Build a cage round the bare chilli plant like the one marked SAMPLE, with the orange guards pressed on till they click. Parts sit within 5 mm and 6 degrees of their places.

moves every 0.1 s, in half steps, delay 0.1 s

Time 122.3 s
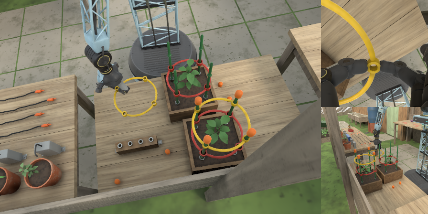C564 R418733386499600499413500549017t500477657i530595676m500517659r470596676e449562422

R530396516501508499500
R530396516501508499500
R530394516501506499500
R530394516501506501500
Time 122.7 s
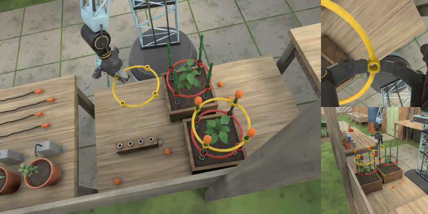C564 R424712389500600499416501554017t500477657i530595676m500517659r470596676e458543429

R530396516501508501500
R534398517503508500500
R538400519501506499500
R551408520500506500500
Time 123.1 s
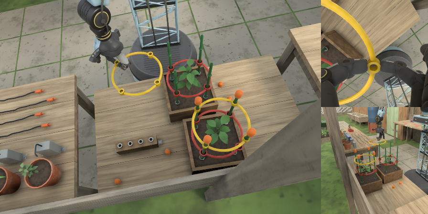C564 R430690393499600499419500558017t500477657i530595676m500517659r470596676e469526440

R563418525
R579434529
R590448532503502500500
R597464534
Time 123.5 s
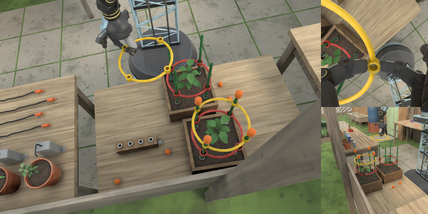C564 R444674399499600499420500560017t500477657i530595676m500517659r470596676e481512453

R600476534500500500500
R604488532
R603496528500500500500
R600506525500502500500
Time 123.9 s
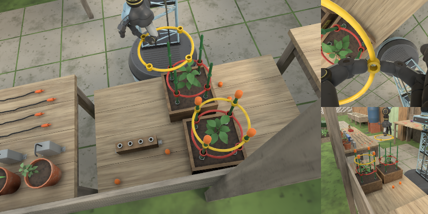C564 R465670406499600499421500561017t500477657i530595676m500517659r470596676e494506464

R593514521
R573520515
R551526509
R527530505499500499500e506514486
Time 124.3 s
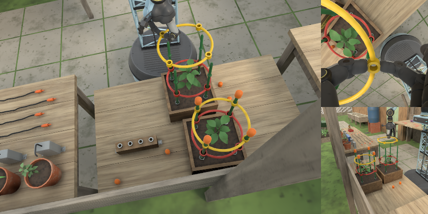C564 R483673410498600499421499562017t500477657i530595676m500517659r470596676e505507470

R510528502e495512480
R500518500e492506486
Re494502494
hold
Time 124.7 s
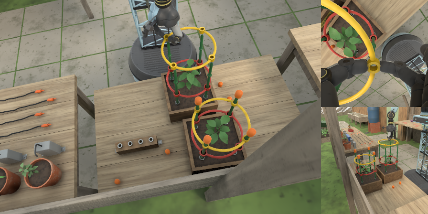C564 R485678411499600498421500562017t500477657i530595676m500517659r470596676e507510467

hold
hold
hold
hold
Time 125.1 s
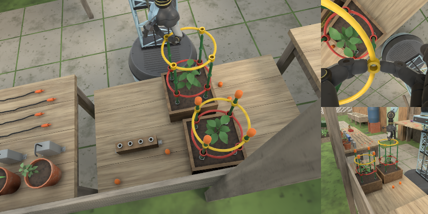C564 R485678411499600498421500562017t500477657i530595676m500517659r470596676e506510467

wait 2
R501508499501500501500
R503516500504498501500m500470479r500498500
R506520500504498501500
R503518500
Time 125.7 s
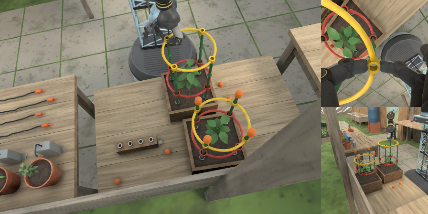C564 R486680410498600500421498561017t500477657i530595676m500517659r470595676e508511466

R501518501501500501500
R500518500
R500518500
R499520501
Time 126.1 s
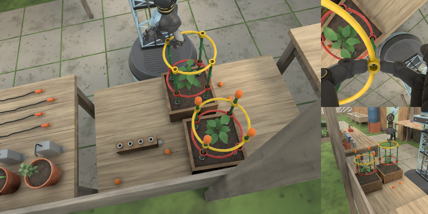C564 R486684410497600501421497561017t500477657i530595676m500517659r470594676e510515463

R499528501
R500536500
R501544499
R501550501
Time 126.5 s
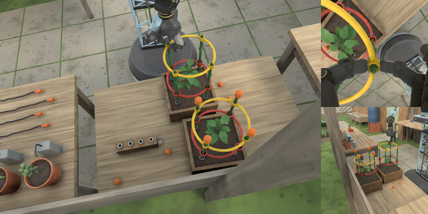C564 R486690410497600501421497561017t500477657i530595676m500517659r470594676e509518459

R499554501
R500552503
R500542500
R500530500499500499500
